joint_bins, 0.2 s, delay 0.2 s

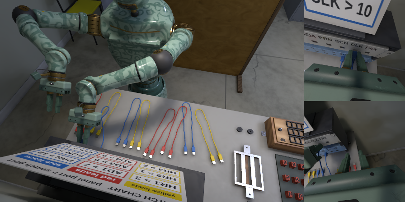R joints 142 48 -122 117 80 -69 -79, 619 -224 191, 76 0 -65, -1 -100 -2, 27. L joints 121 -6 -110 64 86 -74 -79, 712 -62 157, 77 0 -64, -1 -100 -1, 14. Torso joints 214. Base. Camera 905 270 805, -55 -14 -82, -22 97 -2

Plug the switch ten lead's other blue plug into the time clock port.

128 128 128 128 128 128 128 62 126 126 129 121 128 130 123 1 128 128 128 128
